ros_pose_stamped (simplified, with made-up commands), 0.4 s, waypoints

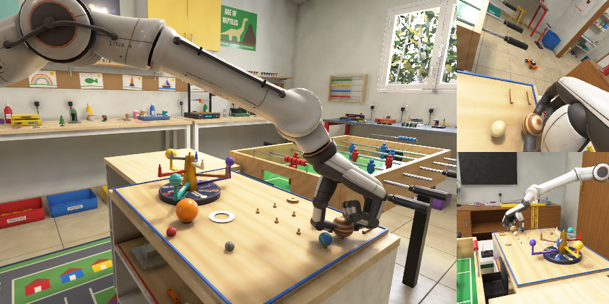R 825 -366 806, 0 0 -100, 86 -51 0, 23, tips 23 34 156, 24 96 156, 9 61 100, -14 57 90, -30 56 81. Base. Camera 292 -677 1101, 56 80 -21, 82 -57 2
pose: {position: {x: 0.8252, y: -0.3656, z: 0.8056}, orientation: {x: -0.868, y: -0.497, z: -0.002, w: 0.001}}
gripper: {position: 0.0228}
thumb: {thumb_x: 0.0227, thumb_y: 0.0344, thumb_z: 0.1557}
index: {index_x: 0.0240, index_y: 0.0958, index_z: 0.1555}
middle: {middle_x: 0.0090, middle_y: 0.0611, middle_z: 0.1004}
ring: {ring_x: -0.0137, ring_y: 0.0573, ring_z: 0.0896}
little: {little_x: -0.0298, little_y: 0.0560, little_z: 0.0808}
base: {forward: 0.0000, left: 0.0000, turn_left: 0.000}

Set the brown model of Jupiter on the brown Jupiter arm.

pose: {position: {x: 0.8210, y: -0.3483, z: 0.8381}, orientation: {x: -0.870, y: -0.494, z: -0.003, w: 0.000}}
gripper: {position: 0.0078}
thumb: {thumb_x: 0.0238, thumb_y: 0.0423, thumb_z: 0.1519}
index: {index_x: 0.0250, index_y: 0.0879, index_z: 0.1537}
middle: {middle_x: 0.0090, middle_y: 0.0615, middle_z: 0.0933}
ring: {ring_x: -0.0146, ring_y: 0.0582, ring_z: 0.0830}
little: {little_x: -0.0296, little_y: 0.0575, little_z: 0.0754}
base: {forward: 0.0001, left: -0.0001, turn_left: 0.000}
